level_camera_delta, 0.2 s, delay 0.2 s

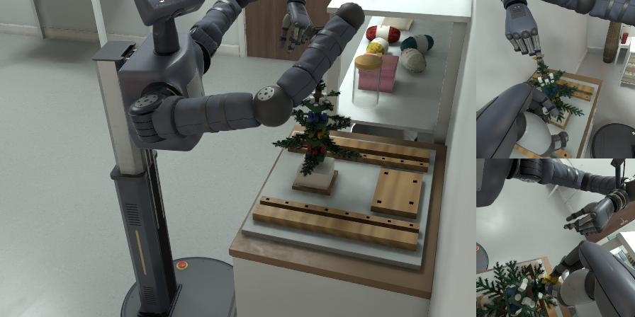R 192 690 1442, -2 100 7, -38 -7 92, 0, tips 16 38 124, 17 56 126, 7 45 63, -10 43 56, -22 41 51. L 111 698 1632, -38 91 -18, -43 0 90, 16, tips 15 -25 124, 15 -69 126, 6 -43 74, -10 -41 66, -22 -40 60. Base. Camera 1100, -3 56 83, 100 5 0

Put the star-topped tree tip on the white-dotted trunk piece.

R500509500500500500501t502511497i502488496m500500500r500500500l501499501 L500500500500500500501t500500500i500500500m500499500r500500499l500500499 B500500500
